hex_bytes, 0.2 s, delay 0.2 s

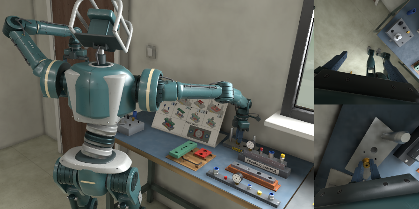R 482 747 1481, 0 100 -1, 11 -1 -99, 19. L -421 437 1606, 0 100 0, 98 0 -18, 110. Base. Camera 1597, 2 36 93, 100 -5 0

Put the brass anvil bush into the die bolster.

7FD7F982A800800800FED800800800800800800000800800800
